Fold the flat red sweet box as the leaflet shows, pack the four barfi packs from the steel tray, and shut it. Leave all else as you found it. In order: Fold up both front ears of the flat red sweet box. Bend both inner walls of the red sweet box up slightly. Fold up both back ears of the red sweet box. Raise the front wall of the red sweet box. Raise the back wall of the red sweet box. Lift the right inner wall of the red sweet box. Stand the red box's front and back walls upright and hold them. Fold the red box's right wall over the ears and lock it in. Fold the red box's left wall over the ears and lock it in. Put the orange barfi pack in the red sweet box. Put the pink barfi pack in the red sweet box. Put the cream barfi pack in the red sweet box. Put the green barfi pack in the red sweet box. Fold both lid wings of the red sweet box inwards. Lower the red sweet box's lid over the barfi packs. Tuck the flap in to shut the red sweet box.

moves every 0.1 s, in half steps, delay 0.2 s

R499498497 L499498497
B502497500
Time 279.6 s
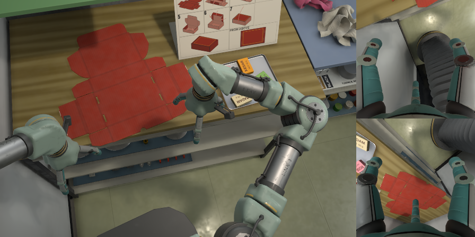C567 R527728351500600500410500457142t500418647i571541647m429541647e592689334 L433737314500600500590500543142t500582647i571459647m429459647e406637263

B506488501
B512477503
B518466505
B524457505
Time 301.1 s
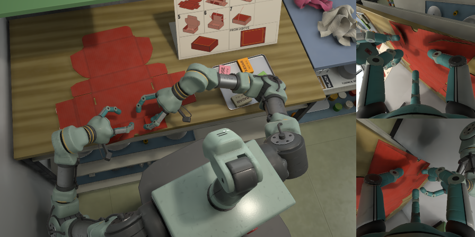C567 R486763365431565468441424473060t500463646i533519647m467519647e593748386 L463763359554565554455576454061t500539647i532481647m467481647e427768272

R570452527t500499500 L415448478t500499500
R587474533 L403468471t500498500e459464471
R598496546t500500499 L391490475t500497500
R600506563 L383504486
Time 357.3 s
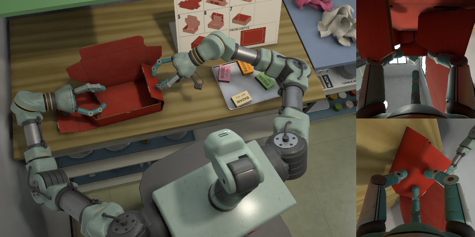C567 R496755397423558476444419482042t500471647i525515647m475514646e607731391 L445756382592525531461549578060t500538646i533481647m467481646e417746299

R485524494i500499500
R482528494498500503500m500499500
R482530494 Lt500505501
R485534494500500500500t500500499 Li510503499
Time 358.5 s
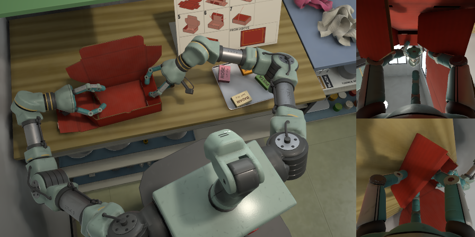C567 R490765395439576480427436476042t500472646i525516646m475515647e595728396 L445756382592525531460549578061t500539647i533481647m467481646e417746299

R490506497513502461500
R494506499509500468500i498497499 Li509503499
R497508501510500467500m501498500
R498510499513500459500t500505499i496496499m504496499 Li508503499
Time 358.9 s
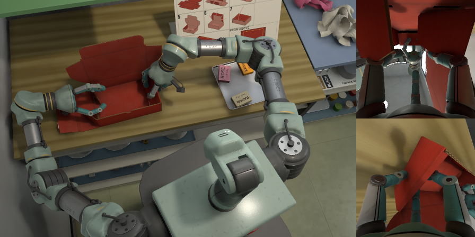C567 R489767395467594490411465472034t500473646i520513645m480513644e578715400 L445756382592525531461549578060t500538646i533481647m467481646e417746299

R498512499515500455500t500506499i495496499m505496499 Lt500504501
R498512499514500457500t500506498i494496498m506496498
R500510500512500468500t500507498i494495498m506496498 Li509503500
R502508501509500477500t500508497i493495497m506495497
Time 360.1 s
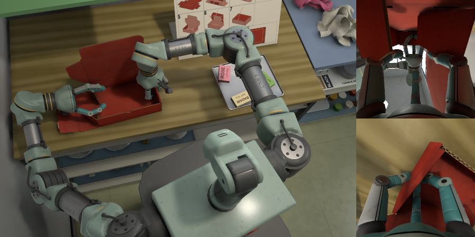C567 R489770395505600502405505470013t500481645i509509642m491509642e556703399 L445756382592525531460549578060t500538646i533480647m467481646e417747299

Rt500515494i491491494m509491494 Li509504499
Rt500515493i490491493m510491493
Rt500516493i489491492m511491492
Rt500516492i489490491m511490491 Li509504500
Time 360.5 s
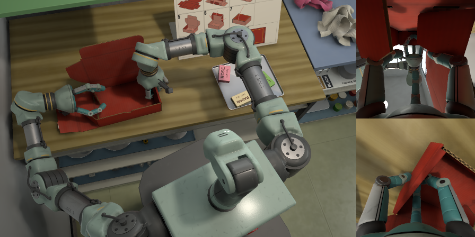C567 R490770395505600502405505470008t500482644i506507642m494507642e556703399 L445756382592525531460549578060t500538646i533481647m467481646e417747299

Rt500516492i488490490m512490490 Lt500505501
Rt500517492i487490490m513490490
Rt500517491i486489489m514489489
Rt500518490i486489488m514489488 Li509505499
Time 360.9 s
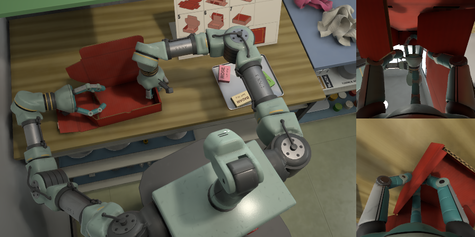C567 R490770395505600502405506470006t500484644i506506641m494506641e556703399 L445756382592525531460549578060t500538647i533481647m467481646e417747299

hold
hold
Rt500517491
Rm514490489
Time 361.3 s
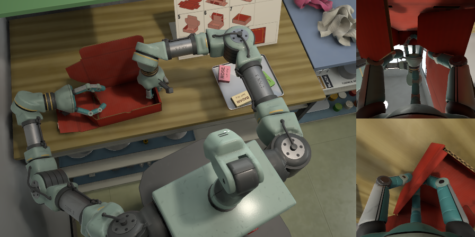C567 R490770395505600502405506470005t500484644i506505641m494505641e556703399 L445756382592525531460549578060t500538647i533481647m467481646e417747299

L506524497
L508514498
L510500499t500504500
L510484499
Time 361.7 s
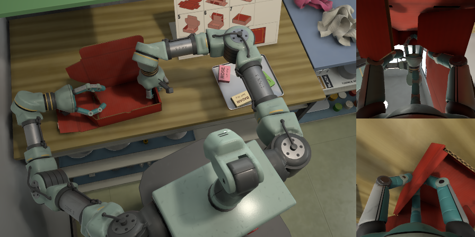C567 R490770395506600502405506470005t500485643i506505641m494505641e556703399 L445756382592525531460549578060t500538647i533482646m467481646e417747299

L516464496500494500500t500508499i511499499m495497500e507514492
L534442485496488511500i510499499
L557436474489482526500t500501500i500495501
L579450465481474540500t500497500i494495501
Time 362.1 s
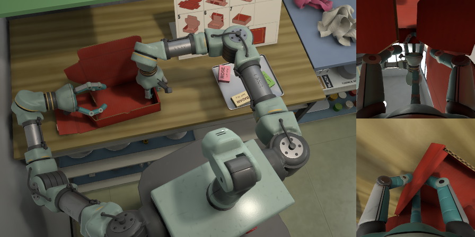C567 R489770395505600502405506470004t500486643i506505641m494506641e556703399 L446752382591526532459550576071t500545647i543484646m465480647e418748298

R504498498 L592468462477470547500i492496501
L608484466476468549500
L623498473477470547500i497500500e510492529
L630510481477472542500e522488557
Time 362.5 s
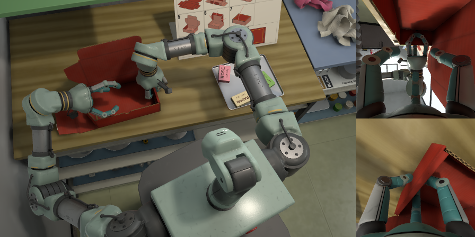C567 R489770395505600502405505470004t500486643i506506641m494506641e556703399 L459746376576550541436545563072t500543646i539478647m463478646e416751291

L628520487480476537500e532486575
L604538494485482529500
L573556499492488518500
L543560502
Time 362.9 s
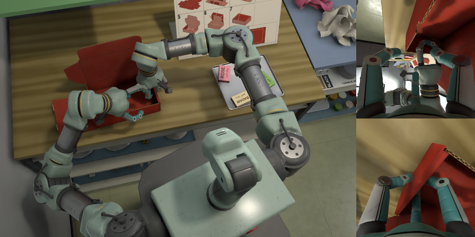C567 R489770395505600502405505470004t500486643i506506641m495506641e556703399 L482750373551574544416532545070t500543646i538479647m463478646e421748302

L522554502
L512534500
hold
hold
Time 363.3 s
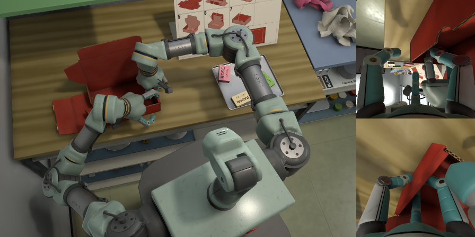C567 R489770395505600502405505470004t500486643i506506641m495506641e556703399 L488760374547577543414529542070t500543646i537479647m463478646e425753302

hold
R501500498 L497506501500498500500
R501502498 L495516501
R501504498 L496522500
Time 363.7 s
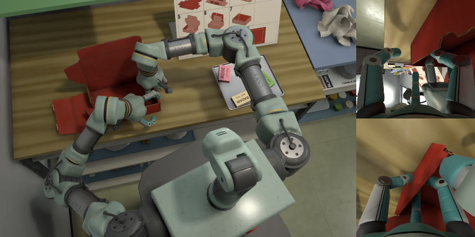C567 R489770395505600502405505470004t500486643i506506641m495506641e556703399 L488760374547576544414529542070t500543646i537479647m463478646e425753301

Rt500514493i487490490m513490490 L498524499500498500500
R501506498t500513494i489491492m511491492 L498524496
Rt500511495i490492493m509492493 L496522495
R501508498i491493493m508492493 L495522492
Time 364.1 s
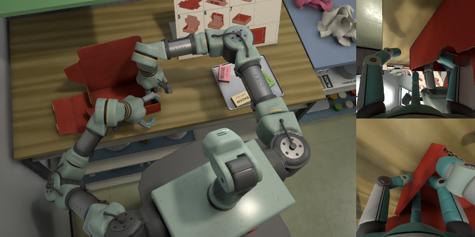C567 R489770395505600502405505470004t500486643i506506641m495506641e556703399 L487764374547576544414530541071t500543646i537479647m462478646e425755299

Rt500510495i492493494m507493494 L495526492m504503500
R501510498t500509496i493494495m506494495 L494530494
R501512498i494494495 L494534494m510506501
Rm506494496 L495538492m514509501
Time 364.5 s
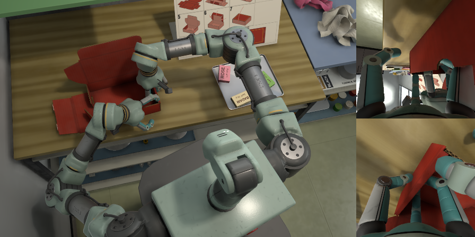C567 R489770395505600502405505470005t500486643i506506641m494506641e556703399 L486767373548575546414530541078t500543646i537479647m453473646e425758295

R501512498 L497538494m519512501
R501514498m506494495 L499538495m524515500
Rt500512495i490492493m510492493 L499536497m530518500
Rt500515492i487490489m513490489 Lm535521498
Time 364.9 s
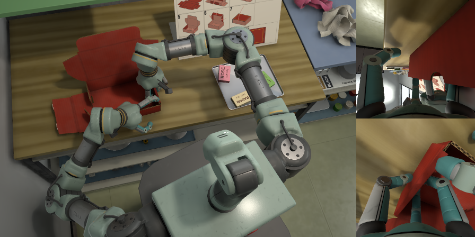C567 R489771395505600502405505470005t500486643i506506641m494506641e556703399 L484769372549573547414530542085t500543646i537479647m444468646e425760291

Ri486489489m514489489 Lt500496500i495503499m519511502
Rt500515492 Lt500494499i492505498m514508501
Lm512507502
Lm513508502
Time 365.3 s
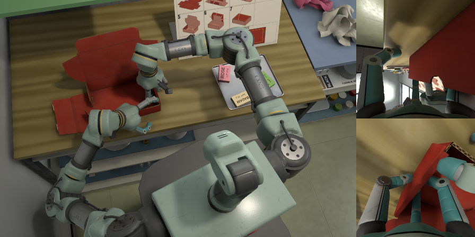C567 R489771395505600502405506470005t500486643i506506641m494506641e556704399 L483770372550572548415530543083t500541646i535480646m442466645e425761290

hold
hold
R502508497t500518490i482487485m517487485 L512506503489498507500m515509503
R502504497t500520488i480486482m520485482 L518492506490496506500
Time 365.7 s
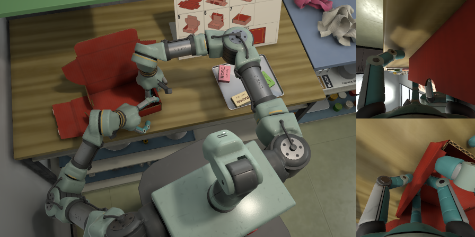C567 R489771395505600502405505470004t500486643i506506641m495507641e556704399 L483771372549573548414530542078t500536645i530483645m439464644e425761290

R502500497t500521488 L523476509490494506500
R502498497i479485481 L523460511492494505500
Rt500521487 L520446509492494505500
R502498497 L513434505t500506501i508495502m513509500
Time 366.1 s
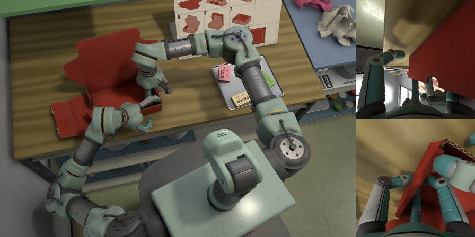C567 R489771395505600502405505470004t500486643i506506641m495507641e556703399 L485768372547575547413530540072t500537645i530483645m448469646e425760293

L507446500m511507499
Lt500505501m508505499
Rm520484481
hold
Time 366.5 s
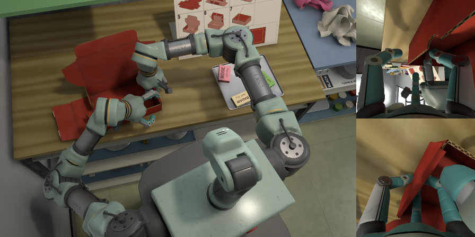C567 R489771395505600502405505470004t500487642i506506641m495507641e556703399 L487759374545577546412530537069t500542646i536479647m462478647e425754301

L501496498
R503498499 L501470498
R504498500 L499436497
R511498502t500520488 L483422493502498501500
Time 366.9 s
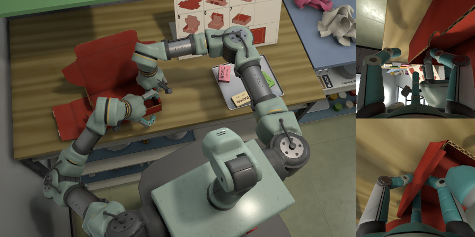C567 R489771395505600501405505470004t500487642i506506641m495507641e556703399 L487758373545577546412530537070t500543646i537479647m463479646e424752302

R518498506 L465432489499496502500
R532498512 L458456489488490505500
R547498519500498500500 L466474494475482506500
R565500527 L485490503465474507500
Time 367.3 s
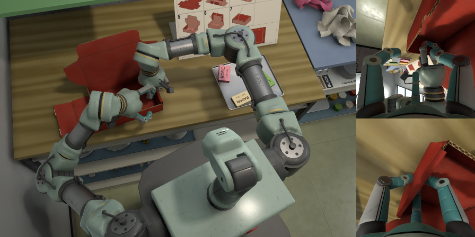C567 R491771396505600501405505470004t500487642i506506641m495507641e557703399 L483747372544577546411529535070t500543646i537479647m463479646e421746305

R579500531500498500500 L501500510462470510500e502436552
R590498537500498500500 L511506513462470510500e509432556
R594498537500498500500 L513508513462470510500e511428555
R593498539500496500500 L513510513462468510500e517434554
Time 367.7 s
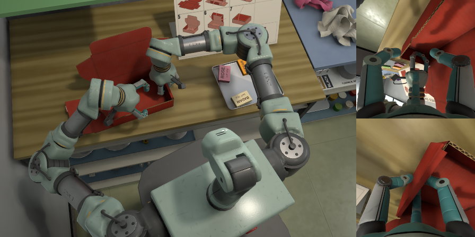C567 R504771401505600502405505469004t500487642i506507641m495507641e571702401 L480747373532589534405530512070t500543646i537479647m463479646e419733313

R588498536 L511510513462468510500e524440554
R581498532 L511508513462470510500e526442550
R573498529501498498500 L510508511464472509500e527452544
R558500523 L509504508473478507500
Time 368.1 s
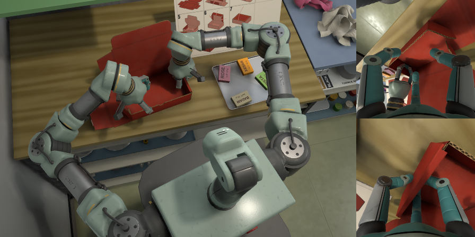C567 R518771407504600502406505467004t500487642i506507641m495507641e583702402 L482749375523596519404525491070t500543646i537479647m463479646e421724320

R542500515 L504504505481484505500
R524498507
hold
L501498498
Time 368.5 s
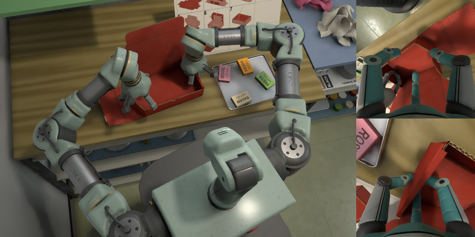C567 R528771412505600502406505466004t500487642i506507641m495507641e593701401 L483750376517598506405518475070t500543646i537479647m463479646e426717327

L501498498500500500500
hold
hold
L499510497
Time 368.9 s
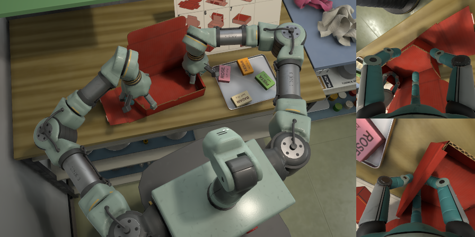C567 R529771412505600502406505466004t500487642i506506641m495507641e595701401 L483750377517598505405518474070t500543646i537479647m463479646e426717327

L501526498
L501550498500502500500
L503570499500504500500
L509564508500520500500
